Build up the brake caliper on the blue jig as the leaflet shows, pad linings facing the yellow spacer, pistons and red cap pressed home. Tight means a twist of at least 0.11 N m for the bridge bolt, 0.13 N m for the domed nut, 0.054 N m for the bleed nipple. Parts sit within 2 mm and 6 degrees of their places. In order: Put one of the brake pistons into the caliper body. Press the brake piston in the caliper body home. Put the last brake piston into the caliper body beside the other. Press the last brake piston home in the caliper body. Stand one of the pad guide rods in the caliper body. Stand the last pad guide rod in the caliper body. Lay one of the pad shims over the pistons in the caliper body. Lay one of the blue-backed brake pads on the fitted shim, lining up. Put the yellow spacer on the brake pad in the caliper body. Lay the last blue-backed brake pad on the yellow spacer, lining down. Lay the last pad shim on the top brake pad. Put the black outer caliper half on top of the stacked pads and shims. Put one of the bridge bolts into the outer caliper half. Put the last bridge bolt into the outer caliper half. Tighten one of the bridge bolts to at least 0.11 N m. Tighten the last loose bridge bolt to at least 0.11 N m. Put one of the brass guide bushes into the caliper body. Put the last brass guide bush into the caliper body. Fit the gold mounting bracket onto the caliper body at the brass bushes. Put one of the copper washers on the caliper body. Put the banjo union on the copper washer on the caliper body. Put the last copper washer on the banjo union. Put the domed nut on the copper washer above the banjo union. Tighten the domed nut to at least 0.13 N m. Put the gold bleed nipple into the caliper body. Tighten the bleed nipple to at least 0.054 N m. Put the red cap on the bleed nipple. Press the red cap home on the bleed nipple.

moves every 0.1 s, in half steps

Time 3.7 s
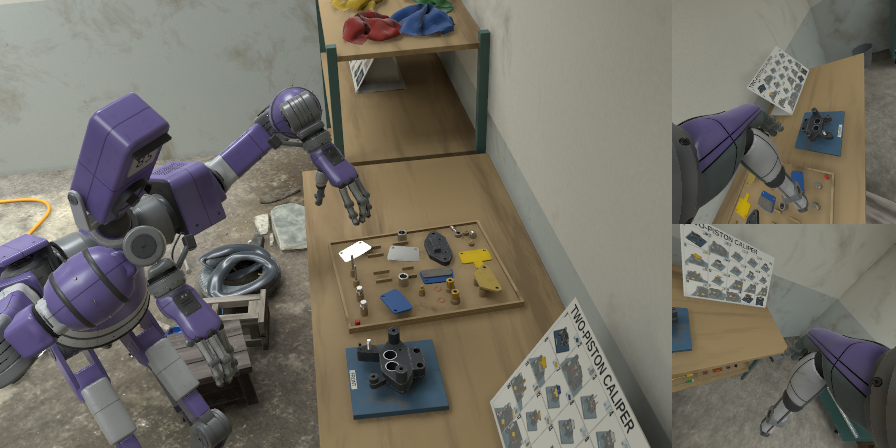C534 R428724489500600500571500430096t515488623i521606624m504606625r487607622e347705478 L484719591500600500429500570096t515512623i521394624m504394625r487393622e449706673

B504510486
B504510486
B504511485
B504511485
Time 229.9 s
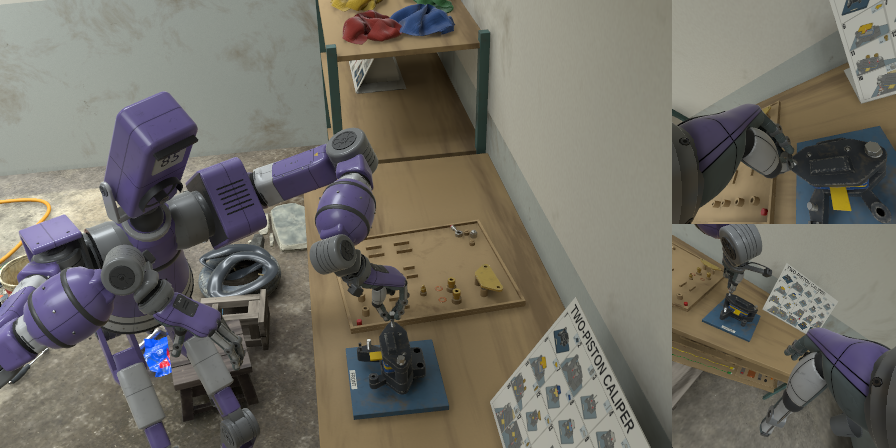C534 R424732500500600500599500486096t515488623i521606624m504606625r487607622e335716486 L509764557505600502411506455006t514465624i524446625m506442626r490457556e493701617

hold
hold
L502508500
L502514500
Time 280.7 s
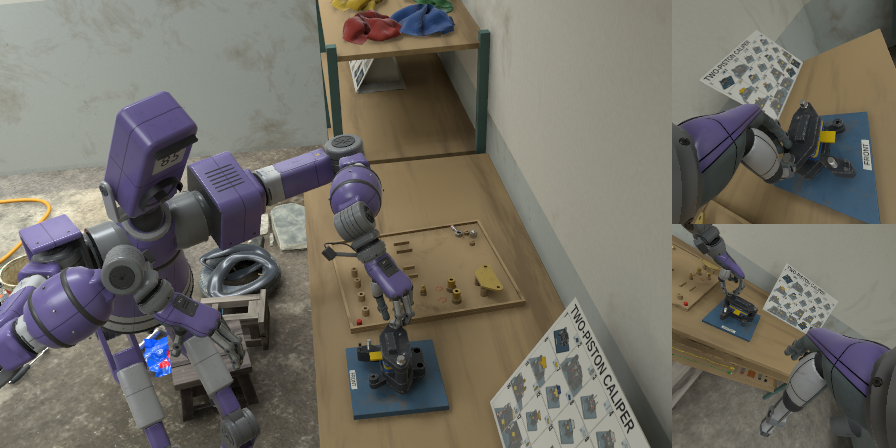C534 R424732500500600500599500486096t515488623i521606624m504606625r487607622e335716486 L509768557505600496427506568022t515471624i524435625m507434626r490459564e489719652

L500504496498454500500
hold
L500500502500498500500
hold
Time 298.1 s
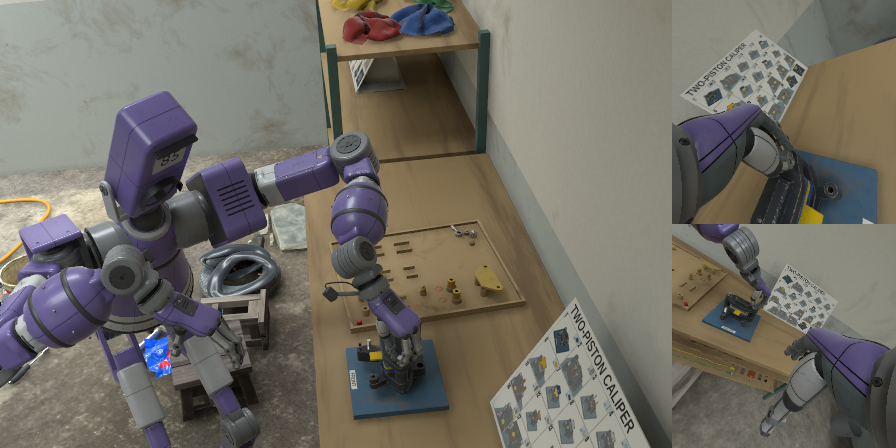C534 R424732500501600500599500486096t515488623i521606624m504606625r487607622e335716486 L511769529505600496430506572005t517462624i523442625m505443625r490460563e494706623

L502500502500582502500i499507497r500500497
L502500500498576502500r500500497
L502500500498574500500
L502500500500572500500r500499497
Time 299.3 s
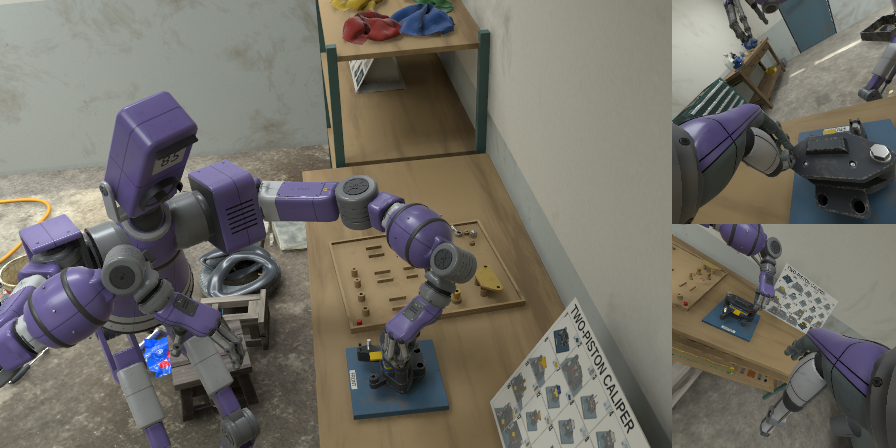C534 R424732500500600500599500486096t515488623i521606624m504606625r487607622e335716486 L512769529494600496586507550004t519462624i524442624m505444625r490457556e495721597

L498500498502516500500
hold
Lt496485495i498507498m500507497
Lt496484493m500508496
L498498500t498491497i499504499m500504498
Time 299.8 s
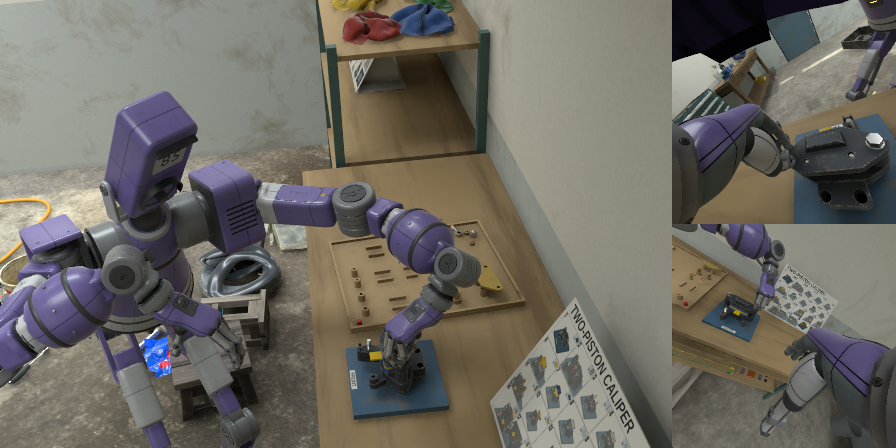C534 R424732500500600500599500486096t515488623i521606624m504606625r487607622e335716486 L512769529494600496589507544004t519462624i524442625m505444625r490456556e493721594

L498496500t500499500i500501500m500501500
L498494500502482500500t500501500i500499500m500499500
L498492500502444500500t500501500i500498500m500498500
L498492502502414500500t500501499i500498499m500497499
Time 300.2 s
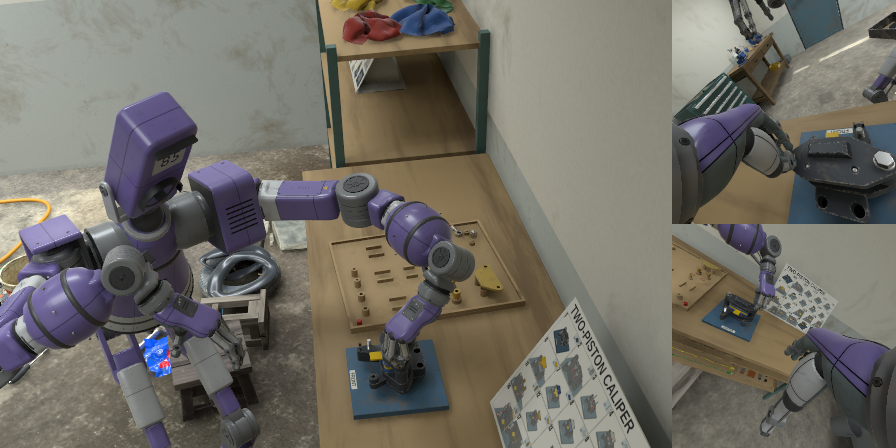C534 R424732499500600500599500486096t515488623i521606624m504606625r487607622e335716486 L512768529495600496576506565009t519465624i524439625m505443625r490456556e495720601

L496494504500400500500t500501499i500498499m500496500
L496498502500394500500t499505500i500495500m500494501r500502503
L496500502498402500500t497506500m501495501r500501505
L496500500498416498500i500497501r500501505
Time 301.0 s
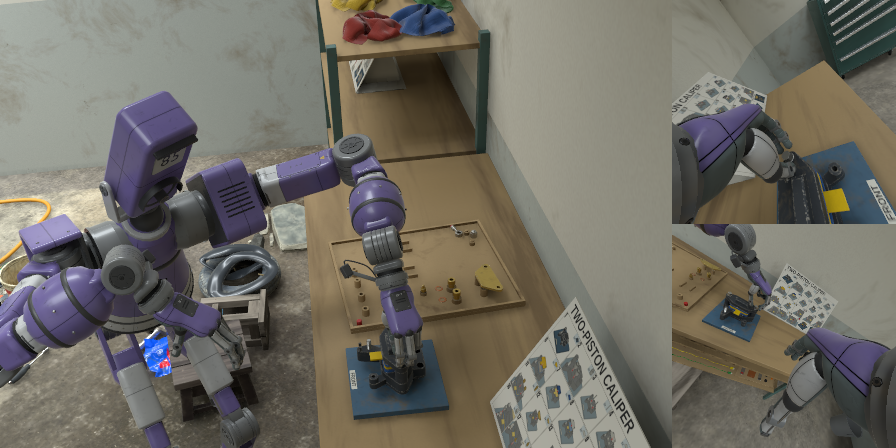C534 R424732500500600500599500486096t515488623i521606624m504606625r487607622e335716486 L511767529502600494464506593021t515471624i524435626m506435625r490459565e495711629

L500500498500418500500e503498473
L500500496500404500500
L500500496500392498500e499478422
L500500496500386498500
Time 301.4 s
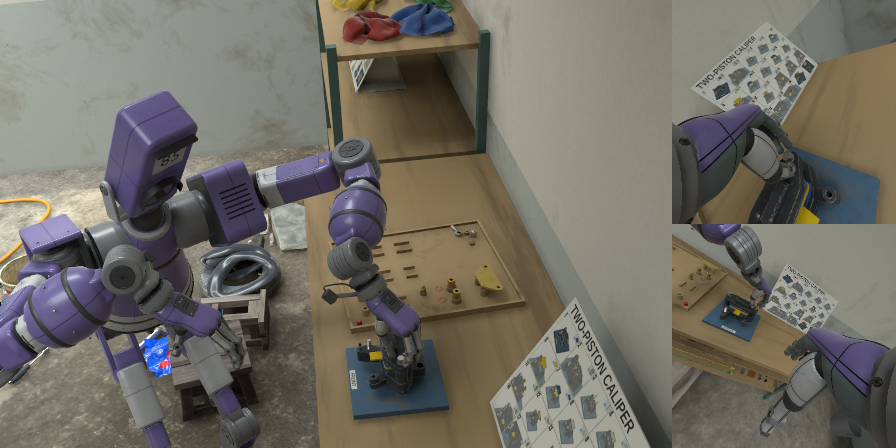C534 R424732500500600500599500486096t515488623i521606624m504606625r487607622e335716486 L511768529506600497413506549021t515471624i524435626m506435625r490460566e495708619

L500502496500380498500
L502502496502380498500e475482372
L500506496502388500500
L498506498502414500500
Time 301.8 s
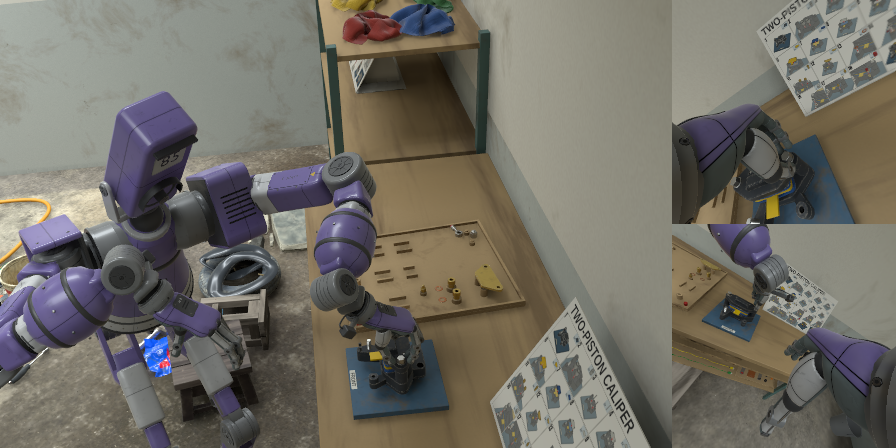C534 R424732499500600500599500486096t515488623i521606624m504606625r487607622e335716486 L511768528507600501404507471021t515471624i524435626m506435625r490460566e491704596

L498504498502448500500
L500502500502476500500
hold
hold
Li500502500m500501500
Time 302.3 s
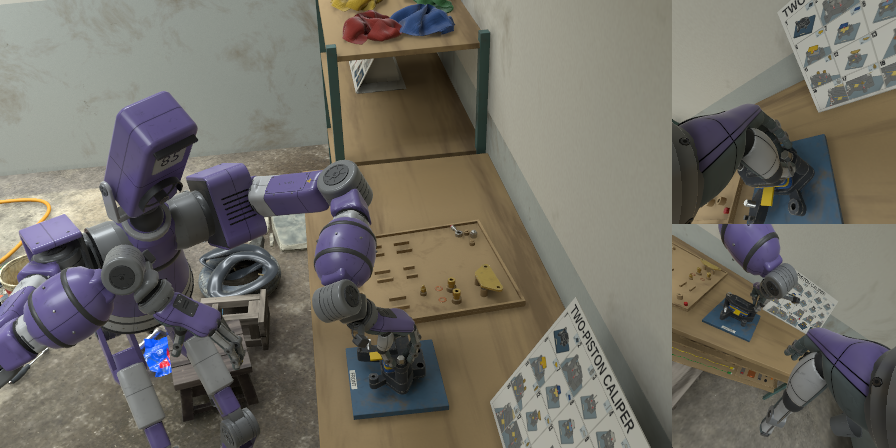C534 R424732500500600500599500486096t515488623i521606624m504606625r487607622e335716486 L511768528507600503410507456021t515471624i524435626m506435625r490460566e488705589

Lt500496500i500506500m500505500
Li500506500
L500500500500498500500t500496500i500507499m500505500
L500500500500500502500t500496501m500505500
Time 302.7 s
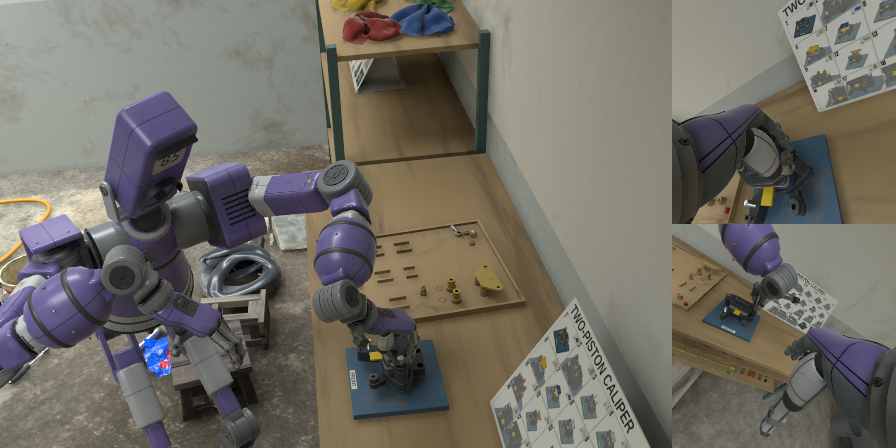C534 R424732500500600500599500486096t515488623i521606624m504606625r487607622e335716486 L511768528506600504411507456011t515467624i524442625m506440626r490460566e488705588

L498500500500508502500m500501500
L498500502498544500500t500496500i499500500m500500499
L498502502498584500500t500496498i499502499m500504498e528502583
L500500504500604500500t501489496i498506498m500508497r500500498
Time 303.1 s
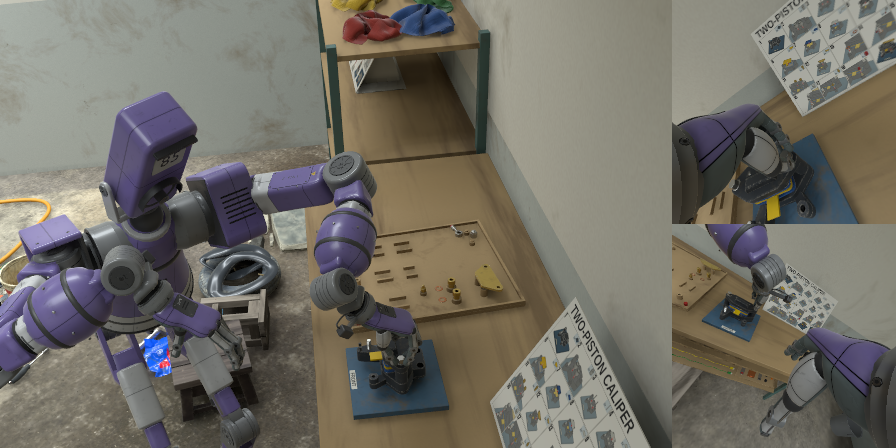C534 R424732500501600500599500486096t515488623i521606624m504606625r487607622e335716486 L511769528507600501400507493008t516465624i524442625m506441625r490460566e491704597

L500500504500608500500t501483493i498510496m499511496r500500497
L500500504500612500500t500481493i498511496
L500500504498612502500r500500497
L500500504498604502500m500509496r500500497
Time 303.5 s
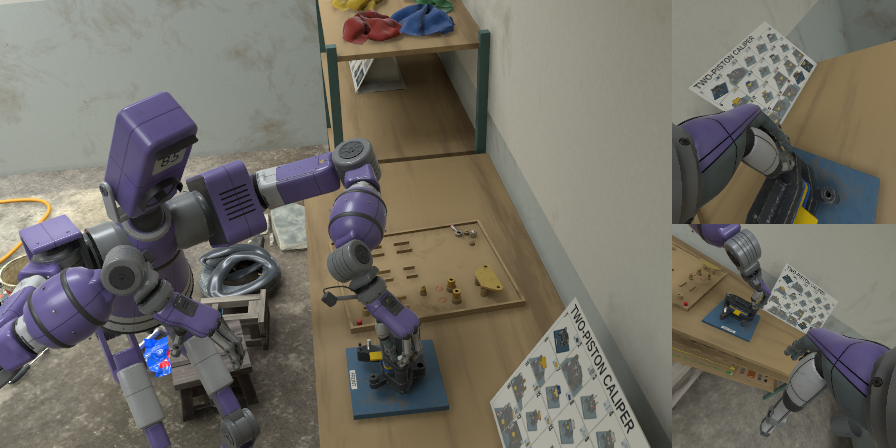C534 R424732500501600500599500486096t515488623i521606624m504606625r487607622e335716486 L511769529505600496425506565005t516463624i524444625m506442625r490460562e495708619

L502500504498596502500i498509497
L502502504500588500500r500500497
L502502504500582500500
L504502502500578502500t499483494r500499497
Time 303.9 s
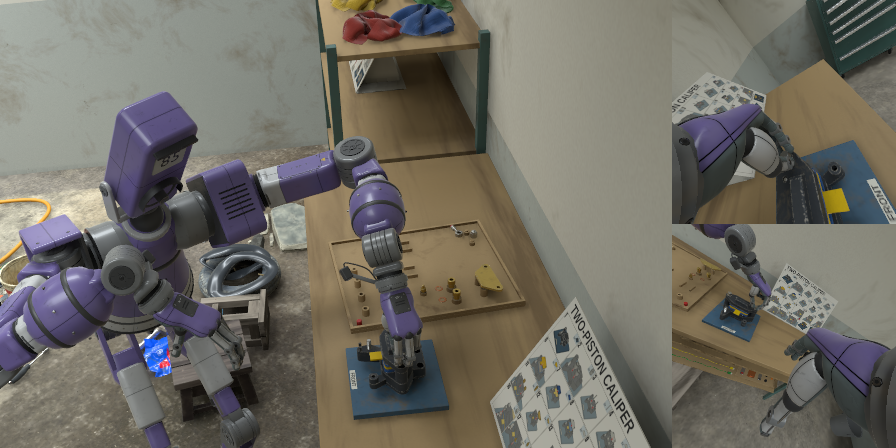C534 R424732500501600500599500486096t515488623i521606624m504606625r487607622e335716486 L511769529502600494476506597005t516463624i524444625m506442625r490460559e495712629

L504500502498576502500e507528489
L504500502498576502500e509534475
L504500502498580502500t499483493r500499498
L506500499500590500500
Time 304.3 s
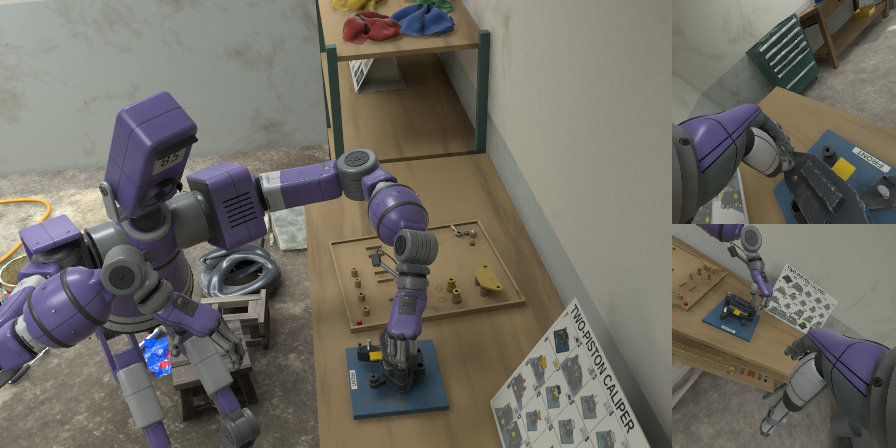C534 R424732500500600500599500486096t515488623i521606624m504606625r487607622e335716486 L511769529498600494531507595005t516463624i524444625m506442625r490458557e496717624

L506500497500602500500
L506500497500606502500r499499499
L505500495500600502500
L502500496500572502500
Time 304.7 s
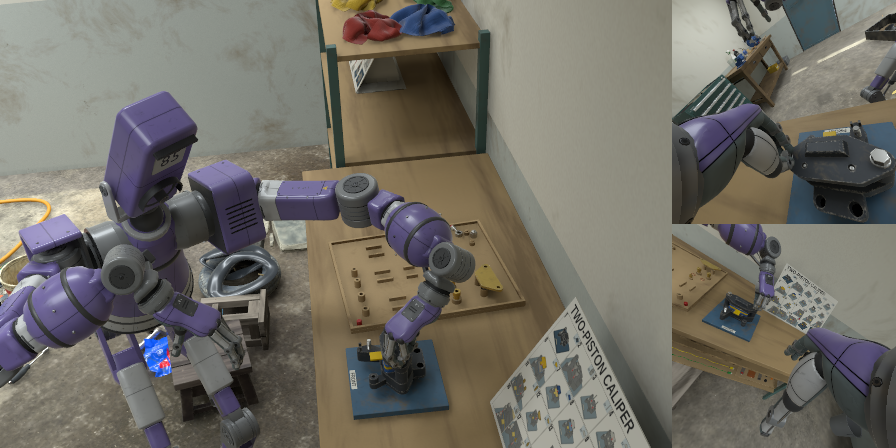C534 R424732500500600500599500486096t515488623i521606624m504606625r487607622e335716486 L512769529494600497586507551006t516463624i524444625m506442625r489457556e495720601

L500500496500534500500
hold
Lt498483493
L502500498500500500500t498485494i498508497m499509496
L502498498t499493498i499504499m500504499
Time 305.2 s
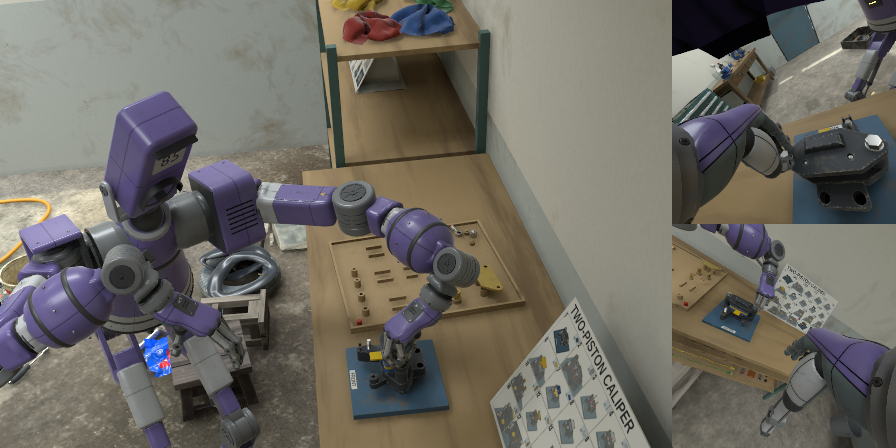C534 R424732500500600500599500486096t515488623i521606624m504606625r487607622e335716486 L512769529494600497590507544006t516464624i524444625m506442625r489457555e494721594

L502494498500496500500t500501500i500499500m501500500
L502492498500470500500i500499500m500499500
L500492500502432500500t500502500i500498500m500498500
L498494502500406500500i500499500m499498500e521492628
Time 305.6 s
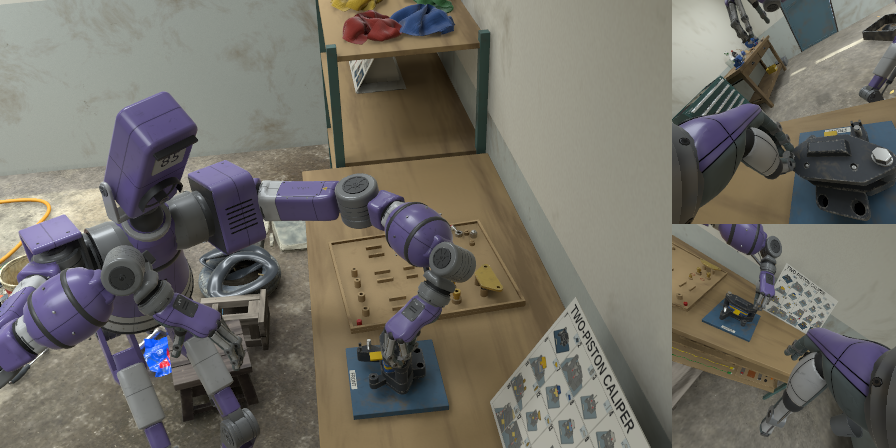C534 R424732499500600500599500486096t515488623i521606624m504606625r487607622e335716486 L512768529495600496578506562010t516466624i524441626m507440626r489457555e496719603

L498496502500398500500t500503500i500497500m500496500
L498496502498394500500t499504500i499493499m500495499r500502504
L496498500498404502500t499504500i499493499m500496499r500501505
L496500500498414502500t499503500i499495499r500500507
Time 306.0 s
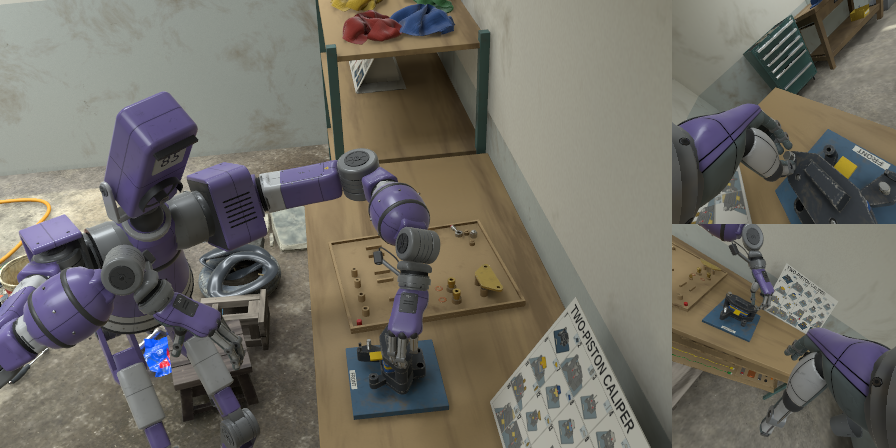C534 R424732500500600500599500486096t515488623i521606624m504606625r487607622e335716486 L512767529499600494519506598019t516469624i524436625m506435625r489459558e496716625

L496500498498420500500i500499500r501501506
L496500498498424500500r501501505
L498500500500426500500
L500500500500424500500r500501502
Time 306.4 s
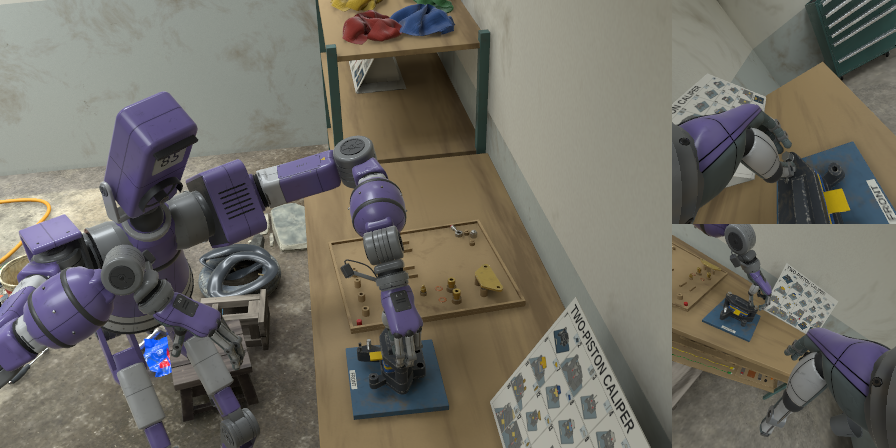C534 R424732500500600500599500486096t515488623i521606624m504606625r487607622e335716486 L511768529502600494465506593021t515471624i524434625m506435625r490459565e495711629

L500498498500412500500e502490466
L500498496500400500500r500500501
L500500496500390498500e498478410
L502502496502384498500
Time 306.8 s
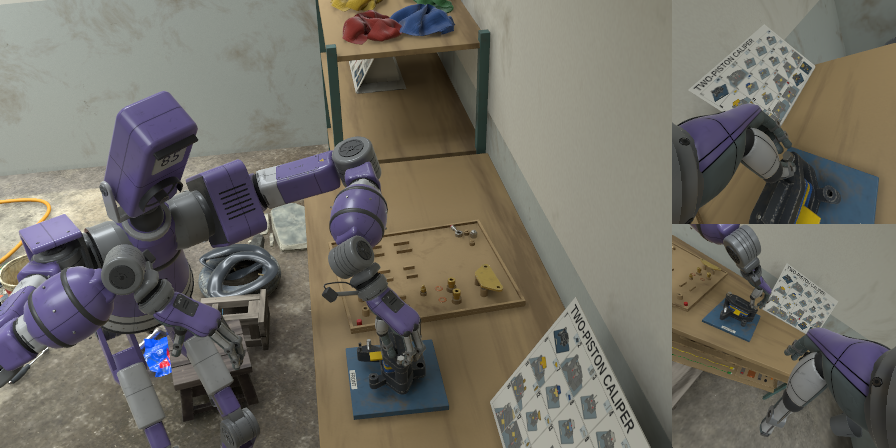C534 R424732500500600500599500486096t515488623i521606624m504606625r487607622e335716486 L511767529505600496414506551021t515471624i524435625m506435625r490460566e495707618

L500504496502378500500e483486371
L500506496502378500500
L498506496502398500500
L498504496502426500500e479510424
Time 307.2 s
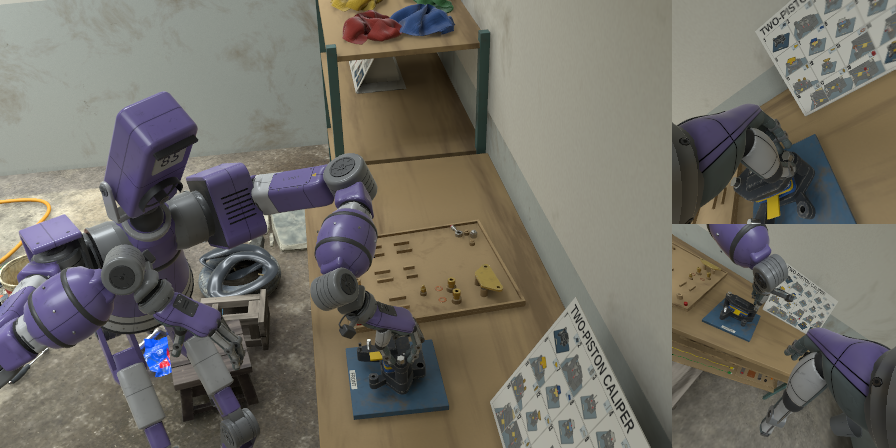C534 R424732500500600500599500486096t515488623i521606624m504606625r487607622e335716486 L511768528506600502404507473021t515471624i524435625m506435625r490460566e491705594

L498504498502460500500
hold
L500500500500496500500
hold
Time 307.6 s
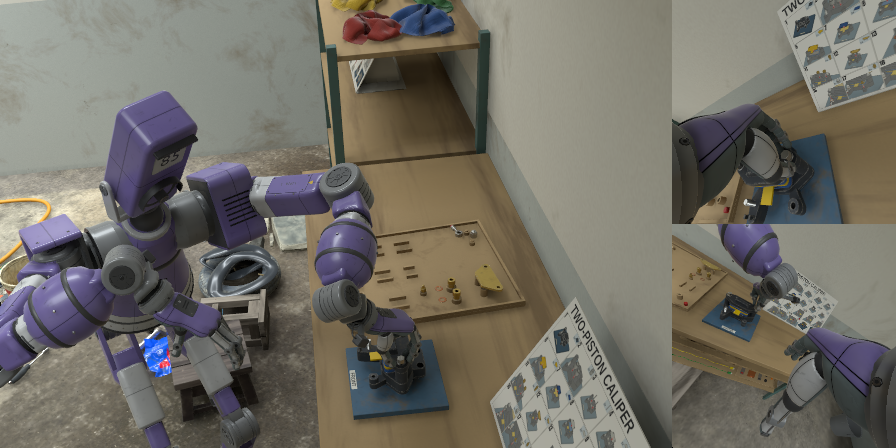C534 R424732500500600500599500486096t515488623i521606624m504606625r487607622e335716486 L511769528506600503410507456021t515471624i524435625m506435625r490460566e489707589

Li500499500
Lt500496500i500504500m500504500
L502502502500502500500
hold
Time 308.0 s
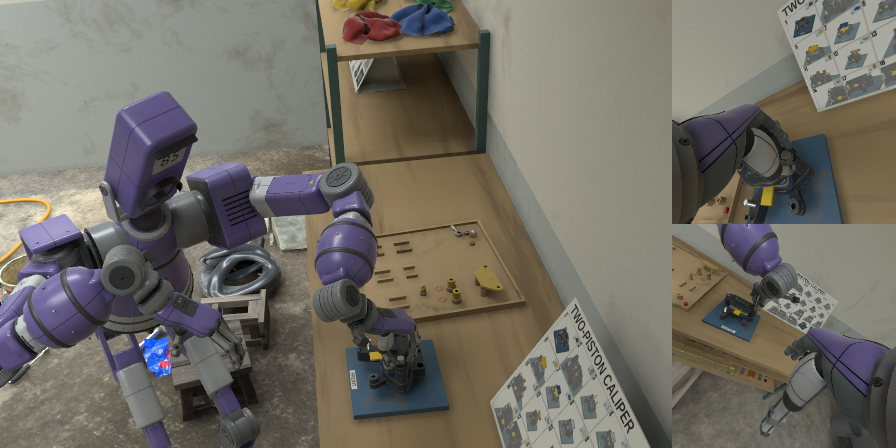C534 R424732500500600500599500486096t515488623i521606624m504606625r487607622e335716486 L511769528506600503410507457015t515468624i524438625m506438625r490460566e489707589

L500500500500498500500t500497500i500504500m500504500
L500500500500498500500t500497500i500504500m500504500
L500500500500502500500t500497500m500504500
L500500500500530500500t500499500i500504500m500499500
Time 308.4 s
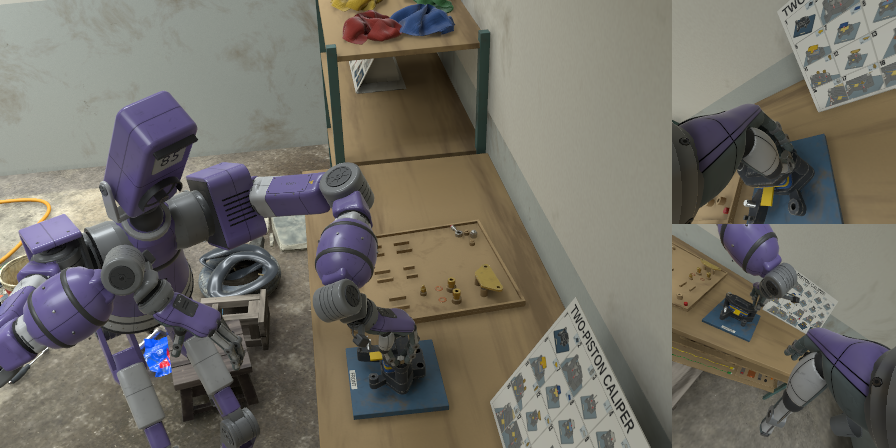C534 R424732500500600500599500486096t515488623i521606624m504606625r487607622e335716486 L511769528506600503410507458010t515466624i524441625m506441625r490460566e489707589

L500500502500568500500t500494498i499502499m500502499r500500499
L500500504500598500500t501486495i499505498m500506497r500500497
L499500506500608502500t501481493i498507497m499510496e527514614
L500500504500612502500m499508496r500500497
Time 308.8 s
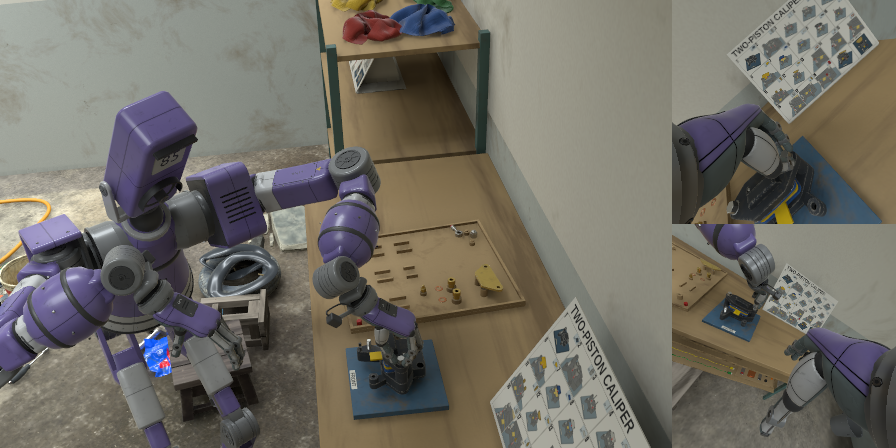C534 R424732500501600500599500486096t515488623i521606624m504606625r487607622e335716486 L511769529506600499403506524006t517463623i523442625m506442625r490460564e494707606

L502500504498612500500i499508497m499509496r500500497
L502498504498606500500i499508497r500500497
L502500504498602500500t500484494r500500497
L504500502500596502500t499484494r500500497
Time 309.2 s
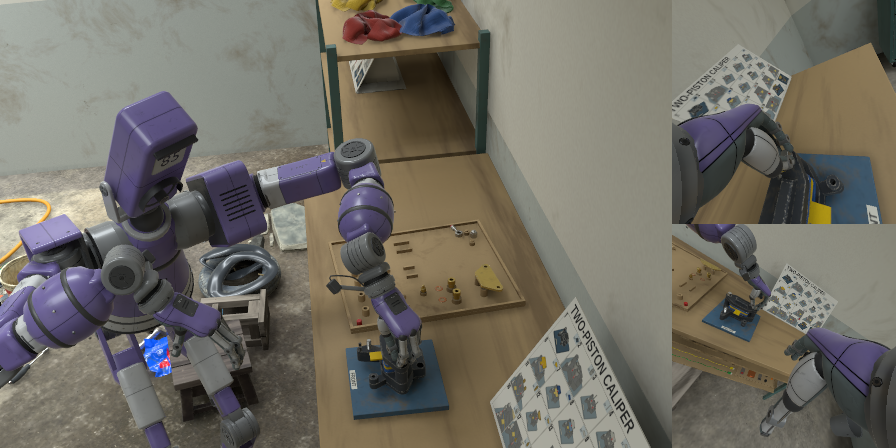C534 R424732500501600500599500486096t515488623i521606624m504606625r487607622e335716486 L511769529504600495445506583004t518462623i524443624m505442625r490459560e495712626

L504500502498586502500
L504500502498580500500r500499497
L504500500498574500500
L504498500500578500500
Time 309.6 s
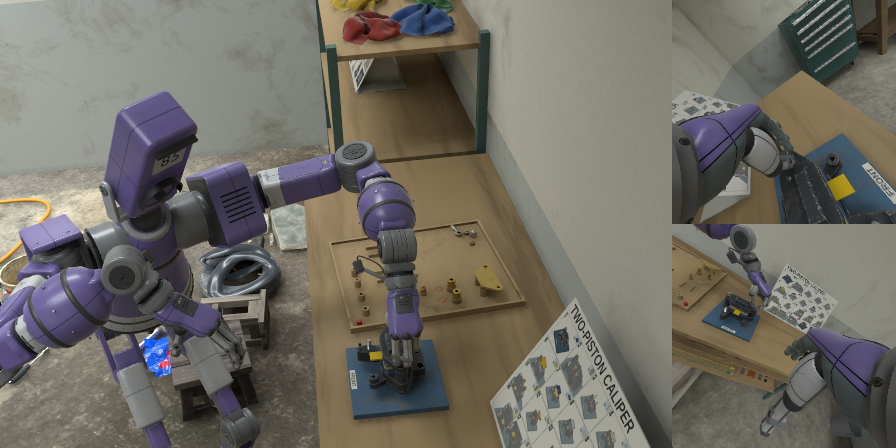C534 R424732500501600500599500486096t515488623i521606624m504606625r487607622e335716486 L511769529500600494498506600004t518462623i524443625m505442625r490459557e496715628

L504498498500578500500r500499499
L504498498500588500500
L504498498498598500500
L504498496498604500500
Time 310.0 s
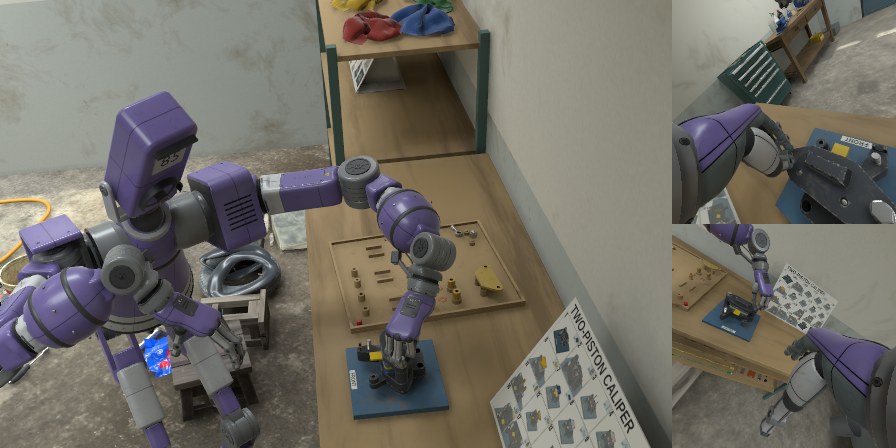C534 R424732500500600500599500486096t515488623i521606624m504606625r487607622e335716486 L512769529496600494559507580004t518461623i524443625m505442625r490458556e497718616

L504498496500604500500
L502498496500584500500t497485494m501508496r499499499
L500498496500544502500
hold
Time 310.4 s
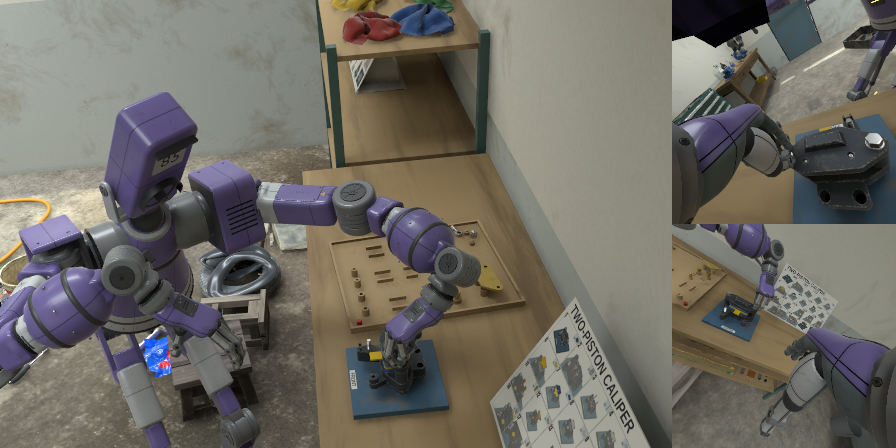C534 R424732500500600500599500486096t515488623i521606624m504606625r487607622e335716486 L512769529493600496589508544004t519461623i524442625m506442625r489457555e494721595

L498496498502502500500
hold
Lt498492497i499505499m500505498
L498494498t500499500i500501500m500501500
L498492500500482500500t500501500i500499500m500499500e510500531
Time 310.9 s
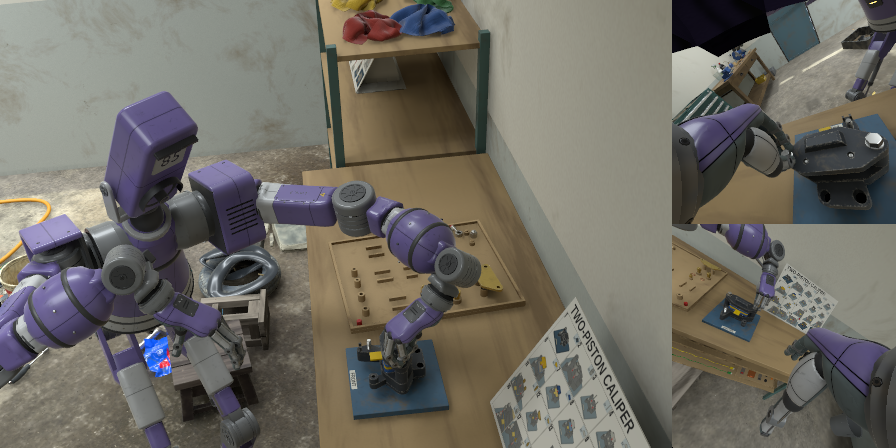C534 R424732500500600500599500486096t515488623i521606624m504606625r487607622e335716486 L512769529493600497589507544005t519462624i524442625m506442625r489457555e493721594

L498490500502444500500t500501500i500498500m500498500e522496584
L498492502502414500500t500500499i500497499m500497499
L498494504500400500500t500501499m500496500
L496498502498392500500t499504500i499496500m500495500r500501503
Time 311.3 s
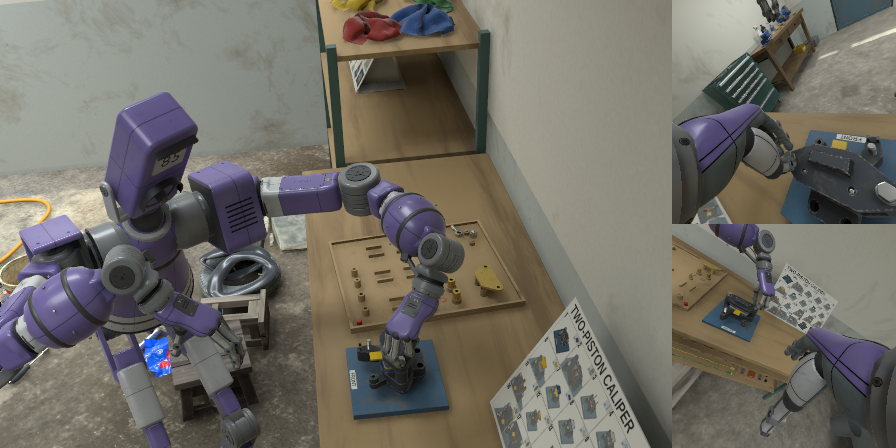C534 R424732500500600500599500486096t515488623i521606624m504606625r487607622e335716486 L512767529496600495556506583011t519465624i525439624m506439625r489457555e497719614

L496500500498400500500t497506501r500501505
L496500500498416500500t497505501
L498500500500424500500r501501505
L498500500500426500500r501501505
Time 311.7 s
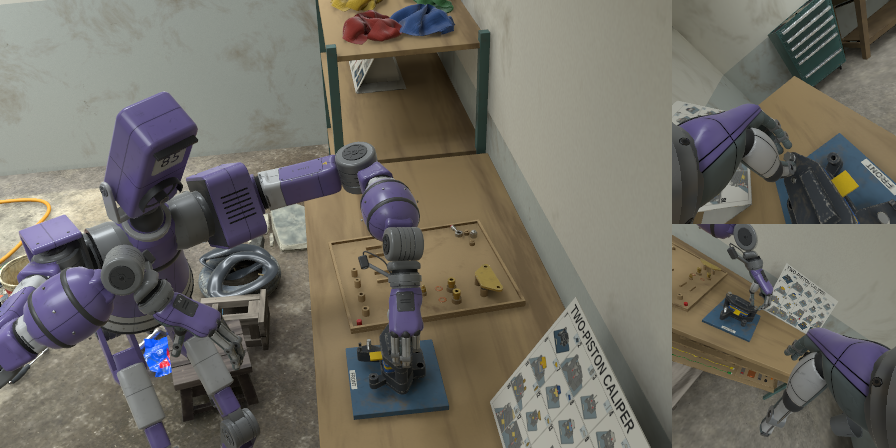C534 R424732500500600500599500486096t515488623i521606624m504606625r487607622e335716486 L512767529500600494496506600020t516471624i524436625m506435625r489458560e496714628

L498502500500424500500
L498502500500424500500t499500500r500501504
L498500498500418500500e501488476
L500498498500406500500
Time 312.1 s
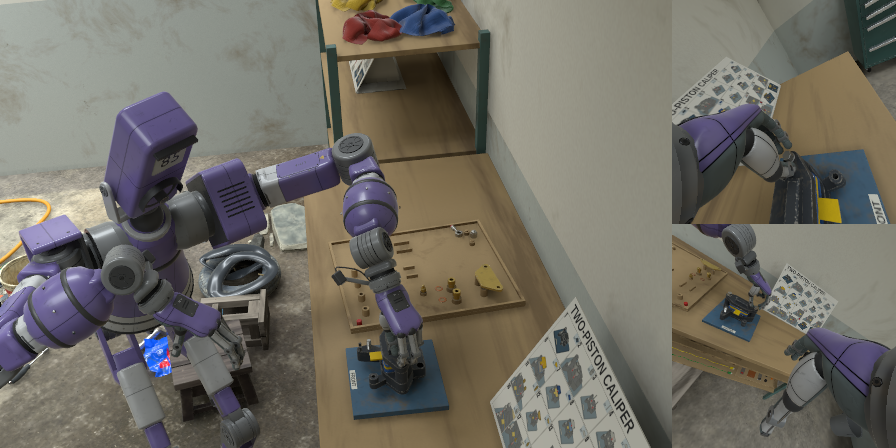C534 R424732500500600500599500486096t515488623i521606624m504606625r487607622e335716486 L511767529503600495445506583021t515471624i524436625m506435625r490460566e495710627

L500500496500392500500e499478420
L499500494500384498500
L501502494500380498500e488486381
L502504496502378498500
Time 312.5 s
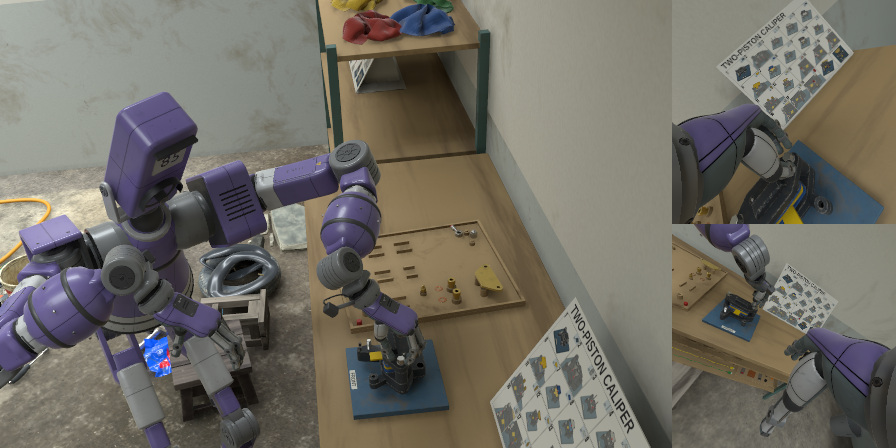C534 R424732500500600500599500486096t515488623i521606624m504606625r487607622e335716486 L511767528507600498402507520021t515471624i524436625m506435625r490460566e494705608

L500508498502386500500
L498506498502416500500
L498504498502446500500
L498502500500476500500
